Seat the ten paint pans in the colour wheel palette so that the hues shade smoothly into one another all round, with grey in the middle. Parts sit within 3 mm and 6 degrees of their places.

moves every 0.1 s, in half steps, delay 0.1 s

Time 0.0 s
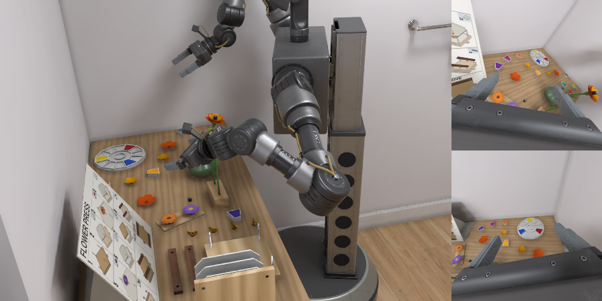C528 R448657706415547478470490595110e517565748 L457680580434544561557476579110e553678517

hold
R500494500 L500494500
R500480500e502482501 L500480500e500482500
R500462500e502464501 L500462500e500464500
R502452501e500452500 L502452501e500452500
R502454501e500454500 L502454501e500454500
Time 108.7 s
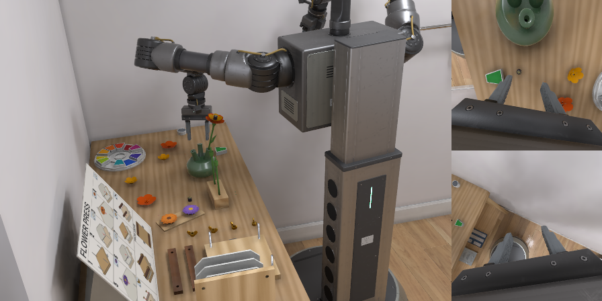C528 R576653750478592532566490574059e649569735 L466724689498599487400499509059e434626656

L596540513518466497500
L569544511517468499500
L539536507511478499500
L517522504507488498500
L506510500
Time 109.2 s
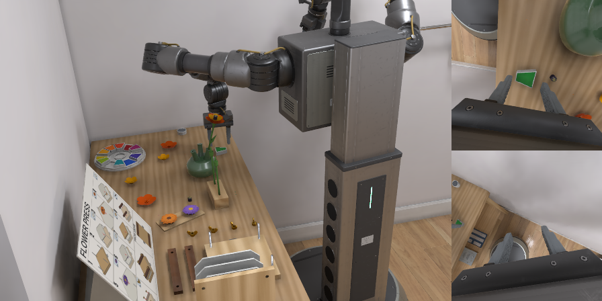C528 R576653750478592532566490574059e649569735 L484733692500600499401499485059e438633666

L501504498
L500500500500500500500
L500500500
hold
L502504501
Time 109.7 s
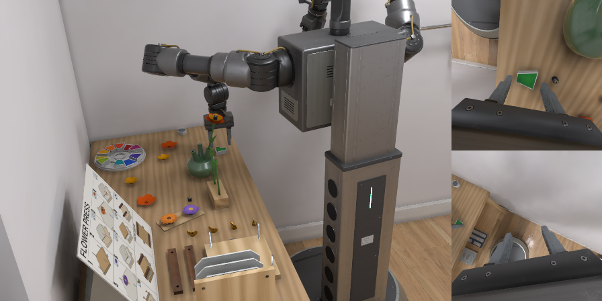C528 R576653750478592532566490574059e649569735 L484733692500600500401500483059e437635666

L502510501
L502518501
L500524500
L500524500
L500520500
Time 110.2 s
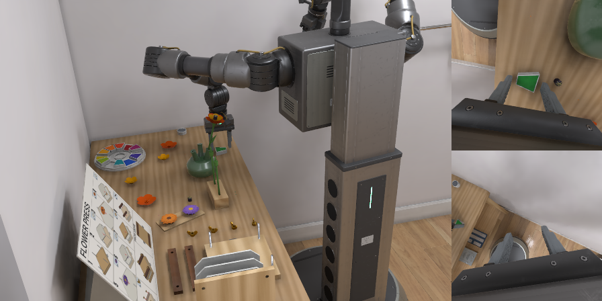C528 R576653750478592532566490574059e649569735 L484737692500600500401500483059e438637667

L500512500
hold
hold
L500500500500500500474
hold
hold
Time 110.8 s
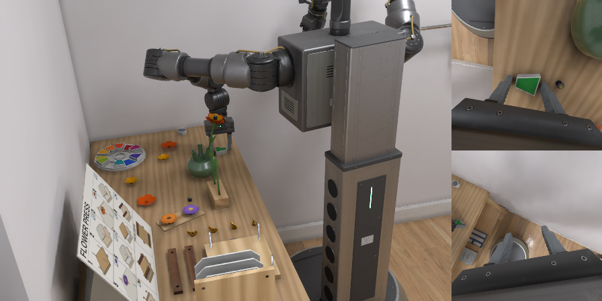C528 R576653750478592532566490574059e649569735 L484739692500600500401500484059e438639667

hold
hold
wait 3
L500484497
L497468497500498500500
L491446498499492502500
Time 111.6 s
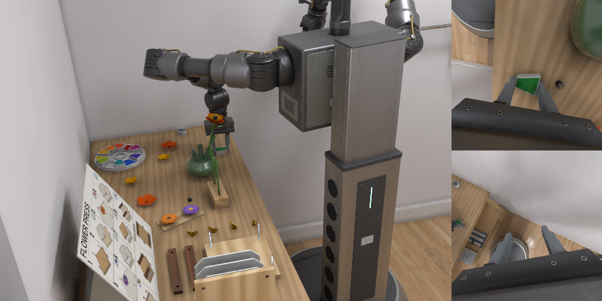C528 R576653750478592532566490574059e649569735 L484739692500600500401500484042e438639667

L483432496499484502500
L457434492500478503500
L429450488500474503500
L405472486497472503500
L389490483497470503500
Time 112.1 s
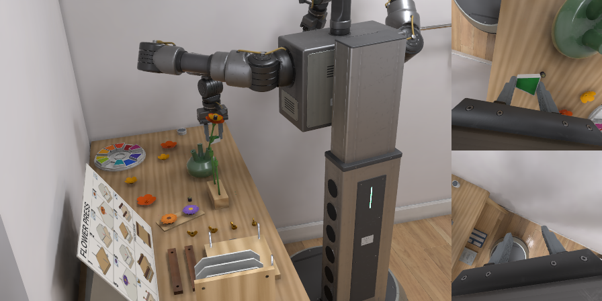C528 R576653750478592532566490574059e649569735 L476725690499600500405499470042e434630657

L382498482499470504500
L383500480499472504500e483502421
L383500480499472504500e490500434
L383500480497472503500e492502444
L380500481497472503500e495506456
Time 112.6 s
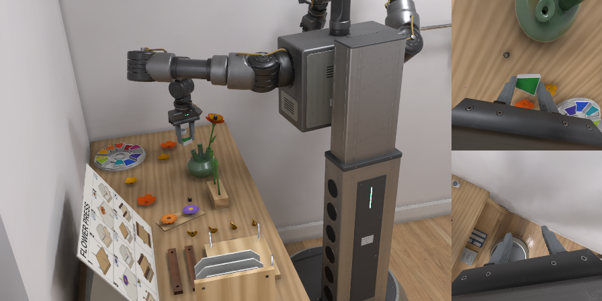C528 R576653750478592532566490574059e649569735 L448723686497600498415497448042e429630637

L380500481499472504500e497504466
L382500482499472504500
L382500482499472504500
L382498482497472503500
L382500482497470503500
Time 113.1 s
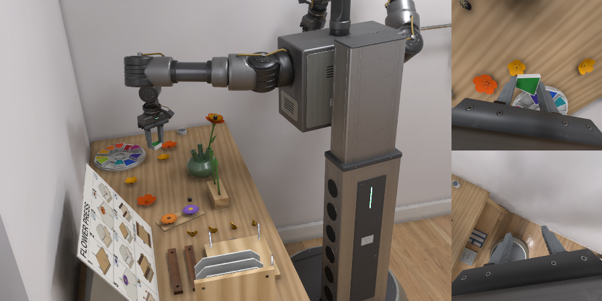C528 R576653750478592532566490574059e649569735 L419723681497600496430494429042e428631629

L384502483497472503500
L384504483497472503500e504502548
L386512483496472505500e506506568
L392520485496472505500
L414530488496474505500
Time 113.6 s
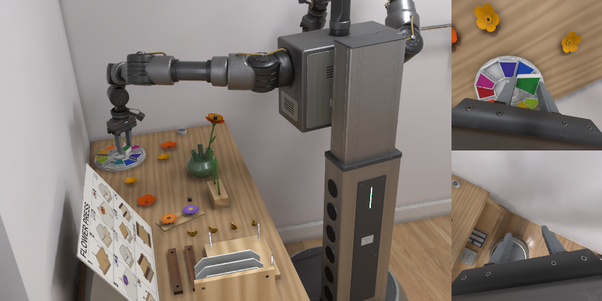C528 R576653750478592532566490574059e649569735 L391724676497600493449492414042e429632638

L437538491497476503500
L466532497499484504500
L486522501500492503500
L499510502
hold
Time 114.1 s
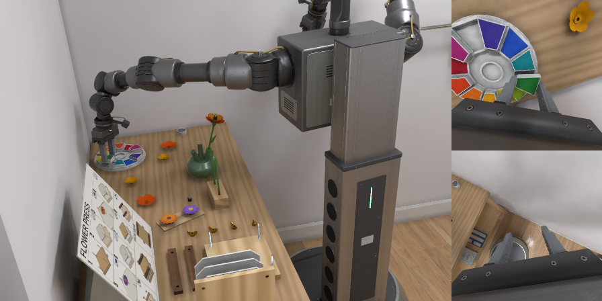C528 R576653750478592532566490574059e649569735 L377731674497599490464490407042e433642654

hold
hold
hold
L500506503497500500500
L499512504496500502500
L499516504
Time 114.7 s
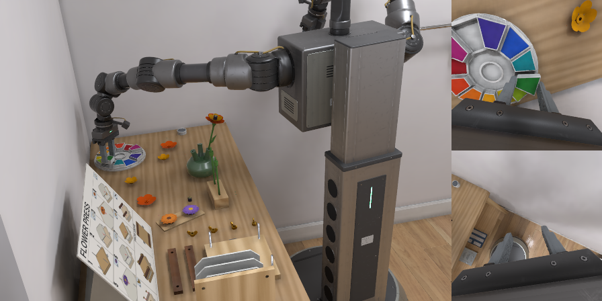C528 R576653750478592532566490574059e649569735 L377732674497599490465490407042e433644655

L500516500
L500512500
L500508500
L500506503503500500500
L502504504504500498500
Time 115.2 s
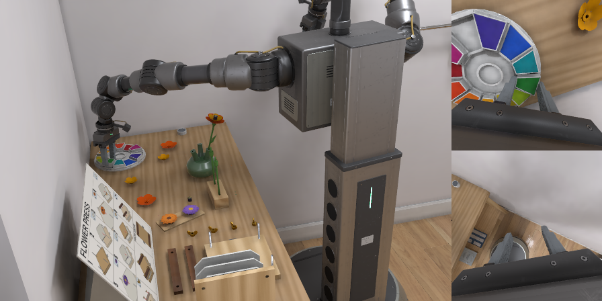C528 R576653750478592532566490574059e649569735 L377736675496599489465488407042e435647658

L502504504508500496500
L502504501512500495500
L500504500515500494500
L500504500514500496500
hold
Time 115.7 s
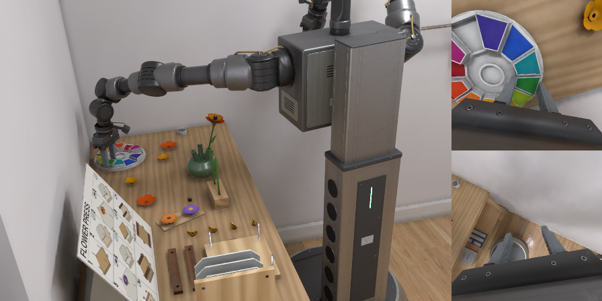C528 R576653750478592532566490574059e649569735 L377737675499600496465496406042e434647655

L500502500503500500500
hold
hold
L500502500500500500517
hold
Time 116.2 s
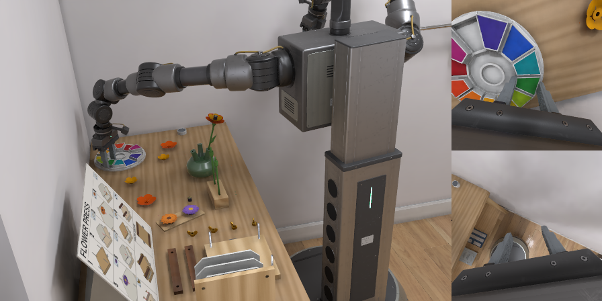C528 R576653750478592532566490574059e649569735 L377737675500600500465500406042e433647652

hold
hold
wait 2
L501486498
L501474496
L504456485
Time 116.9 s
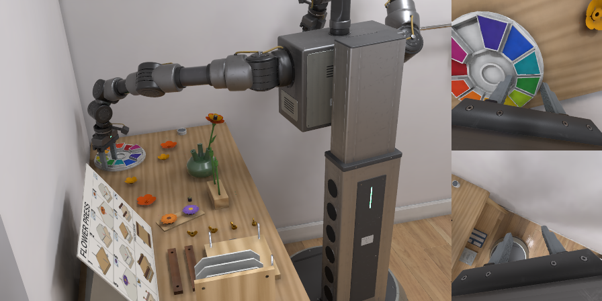C528 R576653750478592532566490574059e649569735 L377736675500600500465500406059e433646652

L510450469
L517460439
L524480413
L530494392
L534498385500504497500
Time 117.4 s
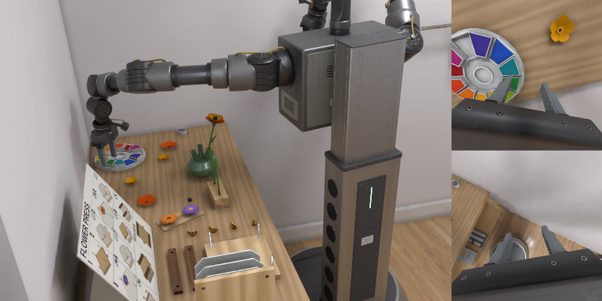C528 R576653750478592532566490574059e649569735 L381728662499600500465500406059e428638633

L538498380498514496500
L538498380496524492500
L538500380495532488500
L539502379493536486500
L539502379492538488500
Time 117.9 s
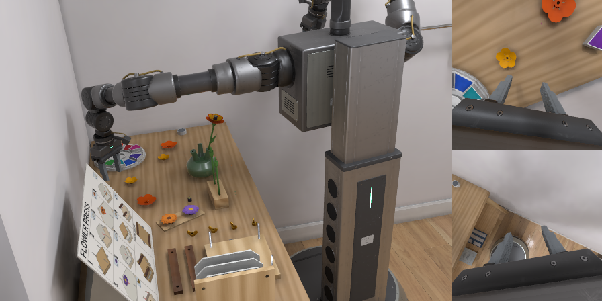C528 R576653750478592532566490574059e649569735 L389728636504600498452500412059e431638602

L538500377492538488500
L536498376491536489500
L535498381491536489500e526482438
Re500498500 L532498394489538491500e520470454
Re501498498 L525498414488538493500e513466472
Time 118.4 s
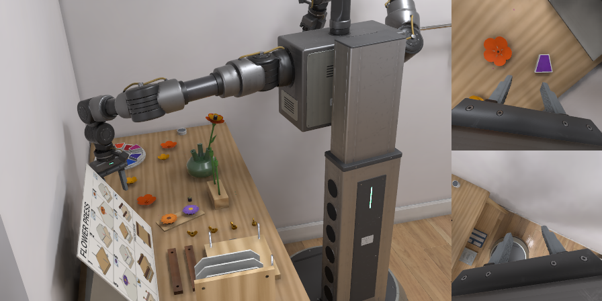C528 R576653750478592532566490574059e649568735 L399728603511599487425500434059e437639584

Re503500497 L516498443488538493500e504476493
L507498470488536493500e496482507
L502498486487538494500e492488519
L500500494487538494500e489490522
L498500496485538496500
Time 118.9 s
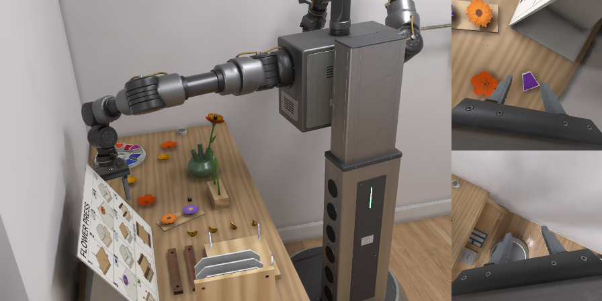C528 R576653750478592532566490574059e649569735 L401728592511596474408500462059e438632582

L498498496485536496500e492490522
L498498496486536498500
L498498496486538498500
L497498497487538500500e495492512
L495498496487538500500
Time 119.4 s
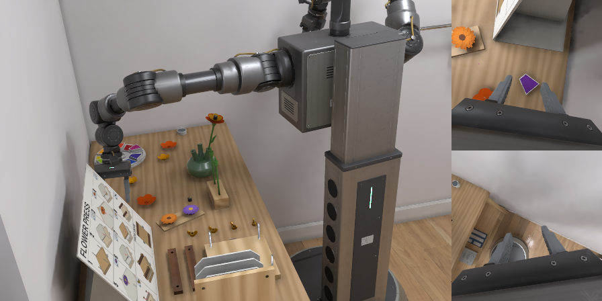C528 R576653750478592532566490574059e649569734 L401727591504592461401500490059e437631586

L495498496486538501500e497488510
L494498498486538501500
L496498499486536501500
L496498499486536504500
L496502499486538504500
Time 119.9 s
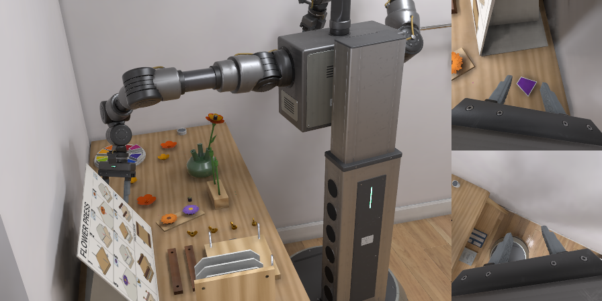C528 R576653750478592532566490574059e649568735 L400727591488587451403500524059e436629588

L494508498488538505500
L496518499488536505500
L496524499489532507500
L497522500493522505500
L497516500496512502500
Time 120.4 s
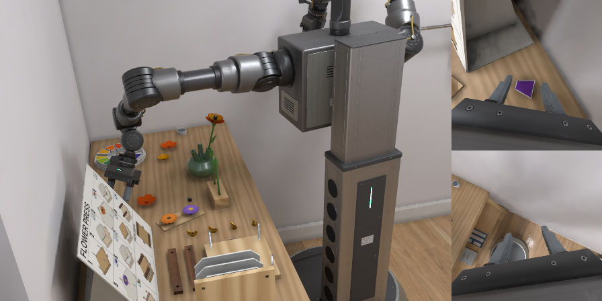C528 R576653750478592532566490574059e649568735 L398731591469580449414500552059e435629589

hold
L500502500500502500500
hold
hold
hold
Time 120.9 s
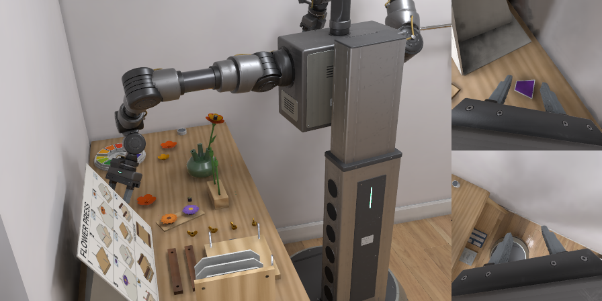C528 R576653750478592532566490574059e649568735 L398732590467580449416500555059e435630589

L502508501
L503516503
L503522503
L503524500
L501520498
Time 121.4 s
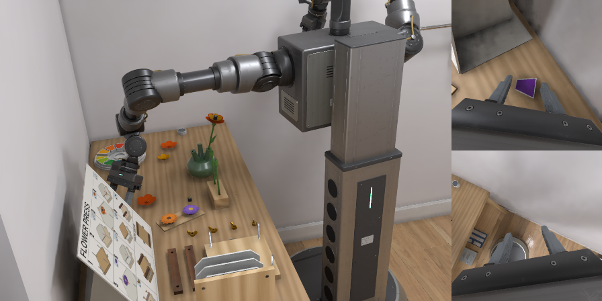C528 R576653750478592532566490574059e649568735 L398735591467580449416500555059e435632590

L500516500
hold
hold
hold
L500500500500500500474
hold
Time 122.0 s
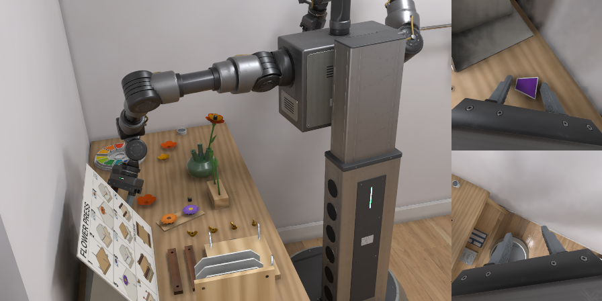C528 R576653750478592532566490574059e649568735 L398738591467580450416500555059e434634592

hold
hold
hold
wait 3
L498484499
L496468499500502500500
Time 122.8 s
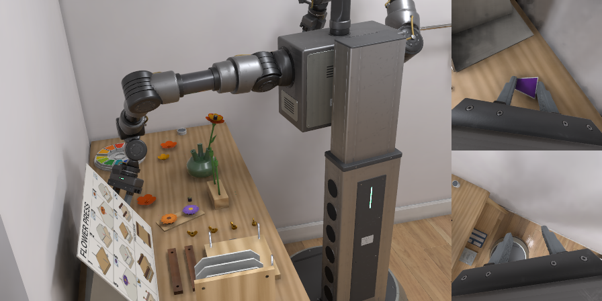C528 R576653750478592532566490574059e649568735 L398738591467580449416500555042e434634592

L493444502502512501500
L493432512502524501500
L487434525500534503500
L479448540502540501500
L472472555502542501500
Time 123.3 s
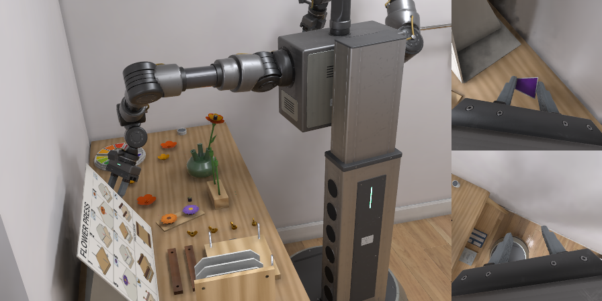C528 R576653750478592532566490574059e649568735 L396724594458580457427499568042e437625586

L468488562502540501500
L471500569502542501500
L475500570502542501500
L478500570502542501500
L479498571502542501500
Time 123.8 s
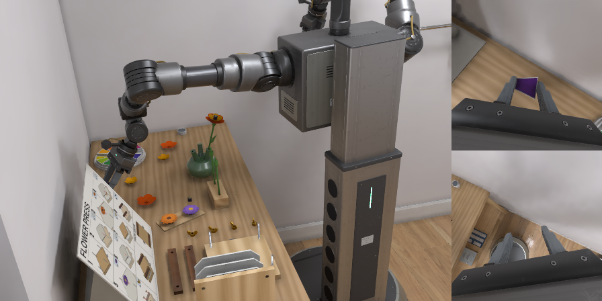C528 R576653750478592532566490574059e649568735 L389722610445580474455498589042e438623584

L481500573502542501500
L482500574504542501500
L486500572504542501500
L489498572503542500500
L492498574503544500500
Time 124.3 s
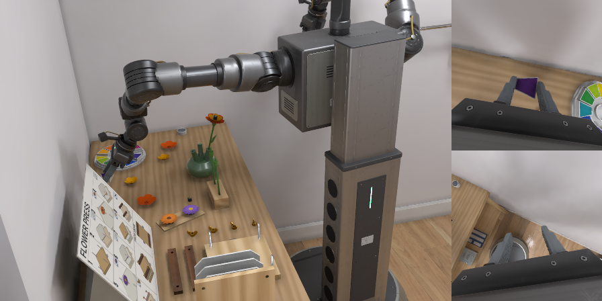C528 R576653750478592532566490574059e649568735 L385722627440580496489497599042e438623585

L495498574503544500500
L498500574503542500500
L501500574503542500500
L504500574503542500500
L506498573503542500500
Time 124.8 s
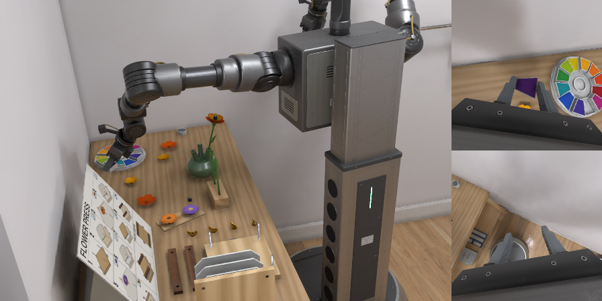C528 R576653750478592532566490574059e649568735 L384722645443580519525495597042e437624586

L511498574503542500500
L514498574503542500500
L515498573503542500500
L516500571501542498500
L520500569501542498500
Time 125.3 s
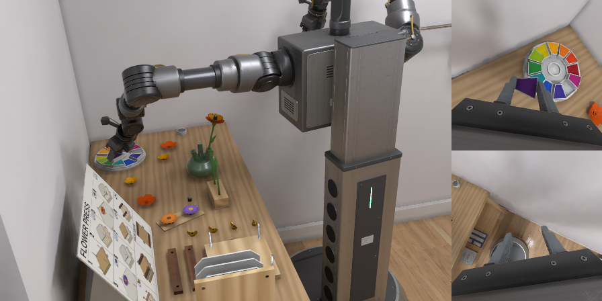C528 R576653750478592532566490574059e649568735 L386722663454580539557493582042e436627589

L522498571501542498500
L526498569501542498500
L526498569501542498500
L530502567501540498500
L531504565503540497500
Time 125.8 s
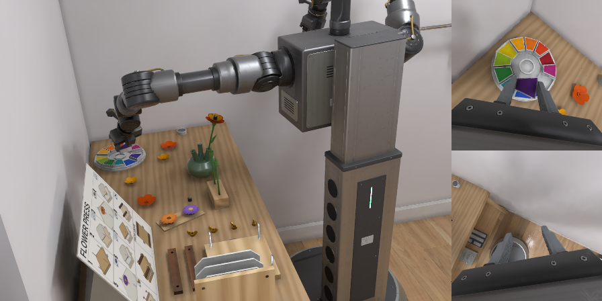C528 R576653750478592532566490574059e649568735 L392722680471580553582492556042e433633593

L534512562501542498500
L533520557501542498500
L528530547501540498500
L521536534501536498500
L514532517501524498500
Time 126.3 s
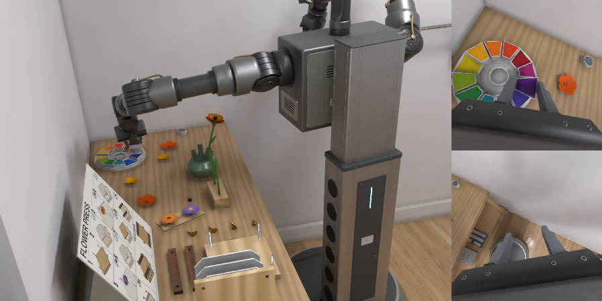C528 R576653750478592532566490574059e649568735 L400727694493579560596490525042e431642602

L508522506500512500500
L502508501500504500500
L500502500
hold
hold
hold
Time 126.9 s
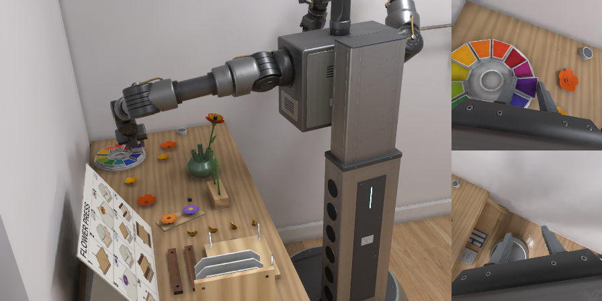C528 R576653750478592532566490574059e649568735 L401731696498579561598490517042e431646605

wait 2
L501506498500500497500
L501514498
L500518500
L500516500501500498500
L500512500
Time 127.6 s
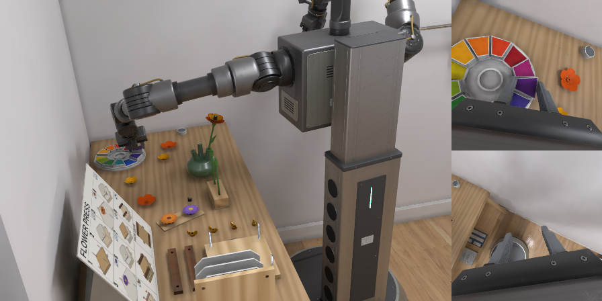C528 R576653750478592532566490574059e649568735 L401733696499579561598488517042e431647606

L500508500500500500500
L497506500500500503500
L496504499499500504500
L496504499498500509500
L498504499498500514500
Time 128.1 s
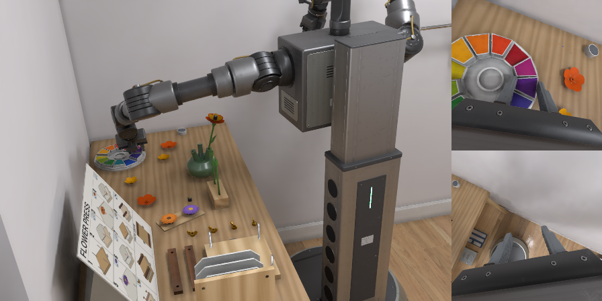C528 R576653750478592532566490574059e649568735 L400735696498579561598490517042e431648606

L501504498497500516500
L501504498497500513500
hold
L500504500500500503500
hold
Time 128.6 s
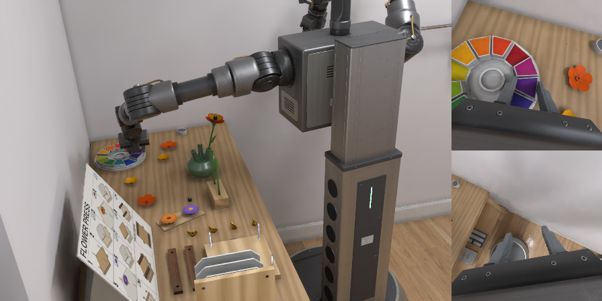C528 R576653750478592532566490574059e649568735 L400736696490580560599500517042e431648606

hold
hold
L500502500500500500518
hold
hold
hold
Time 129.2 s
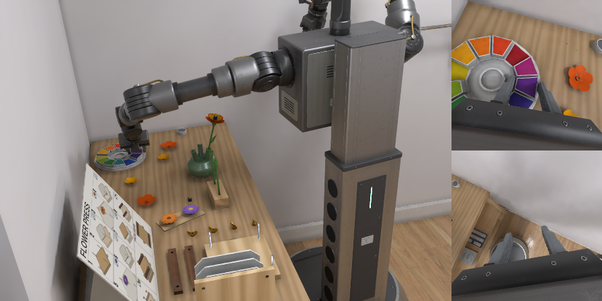C528 R576653750478592532566490574059e649568735 L400736696490579560599500517055e431648606

hold
hold
L500486500
L499470502
L505448509500494500500
L519438521500490500500
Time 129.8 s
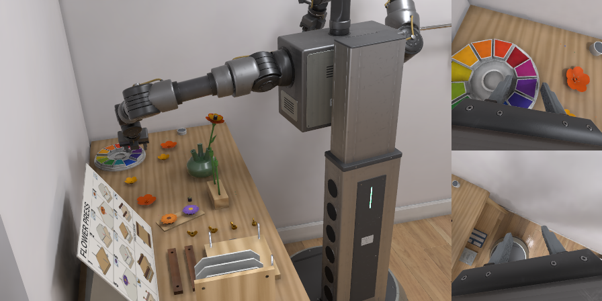C528 R576653750478592532566490574059e649568735 L400733696490579560599500517060e431647605

L538448542500484500500
L554468561500482500500
L568488575500482500500
L572496582500482500500e494534563
L575500584500480500500e497542576
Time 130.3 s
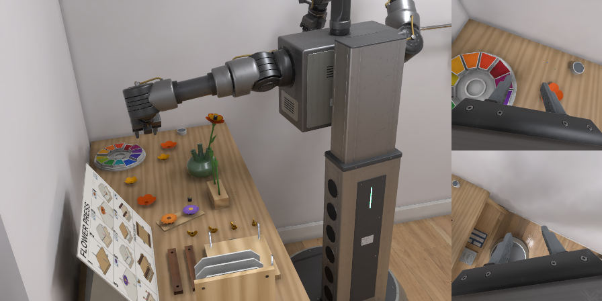C528 R576653750478592532566490574059e649568735 L412724709482579558595500530060e430647608

L577498586502480501500e500544587
L580500585502480501500
L577502586500482500500
L574510583500482500500
L571520578500480500500
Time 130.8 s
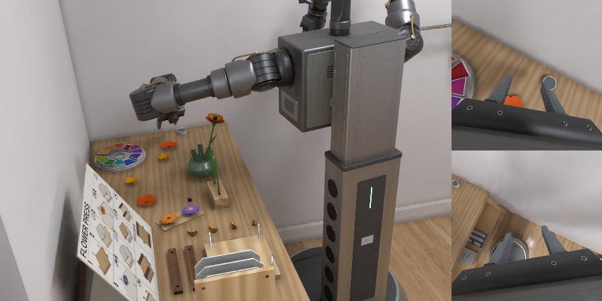C528 R576653750478592532566490574059e649568735 L430724730472579555589500545060e431658629

L556532560500482500500
L541536545500484500500
L522532524500488500500
L509522508
hold
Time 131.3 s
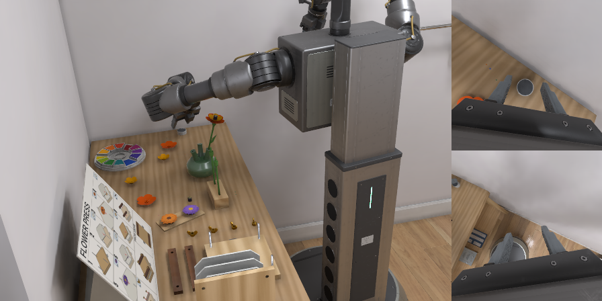C528 R576653750478592532566490574059e649568735 L441731741465579551582500557060e437667649

hold
hold
hold
L503508500
L501516498
L501524498
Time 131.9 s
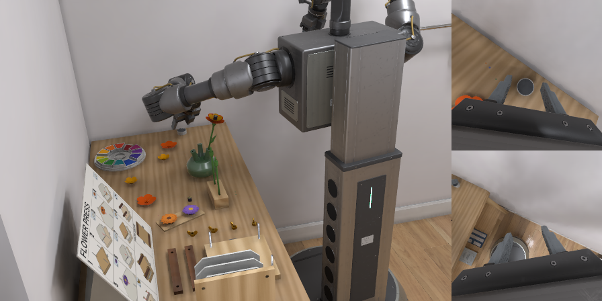C528 R576653750478592532566490574059e649568735 L441732741465579551582500557060e437668649

L500524497
L501522498
L500516500
hold
hold
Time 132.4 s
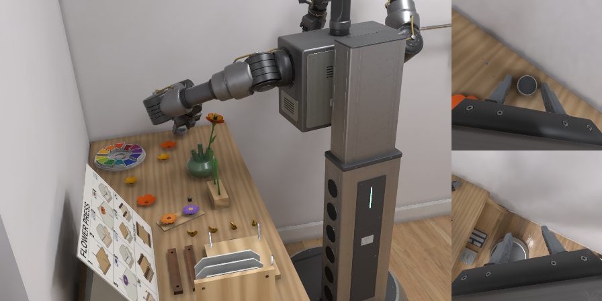C528 R576653750478592532566490574059e649568735 L441738741465579551582500557060e438671648

hold
L500500500500498500473
hold
hold
hold
